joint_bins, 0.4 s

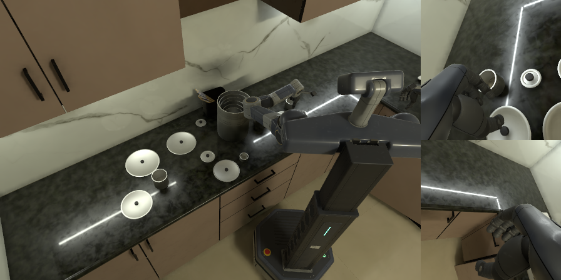R joints 86 74 -47 108 77 -99 9, 399 -413 341, 0 0 -100, 100 0 0, 48, tips 15 15 124, 21 79 125, 4 79 125, -13 80 122, -27 81 109. L joints 26 72 -88 75 52 -58 39, 608 65 119, -4 0 -100, -96 29 4, 17, tips 15 -24 125, 15 -69 125, 6 -43 75, -10 -40 66, -22 -39 59. Torso joints 624. Base. Camera -715 473 1321, 64 6 -77, 7 -100 -2

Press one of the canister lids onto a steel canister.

128 128 128 128 128 128 128 129 128 128 128 128 128 128 128 128 128 128 128 128 128 128 128 78 119 128 71 128 159 112 44 128 128 128 128 128 128 128 128 128 128 128 128 128 128 128 128 128 128 128
